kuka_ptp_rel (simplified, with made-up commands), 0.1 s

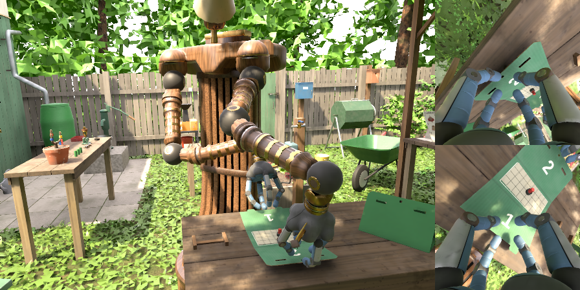R joints -27 38 -74 97 6 -91 154, 341 419 59, 43 35 -83, 63 -78 0, 50, tips 0 -35 179, 35 0 179, 0 35 179, -35 0 179. L joints 10 72 91 54 -86 -99 64, 610 639 62, -31 -25 -92, 63 -78 0, 44, tips 0 32 178, 33 0 179, 0 -31 179, -31 0 179. Torso joints 385. Base. Camera 1403 843 552, -83 -51 -21, -52 86 -3

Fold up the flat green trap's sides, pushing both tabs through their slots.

R: PTP_REL {A1 -0.13, A2 -0.03, A3 0.30, A4 -0.36, A5 0.87, A6 -0.10, A7 -0.45}
L: PTP_REL {A1 0.54, A2 -0.11, A3 0.27, A4 -0.93, A5 0.19, A6 0.58, A7 0.39}
L: GRIP(43.8)
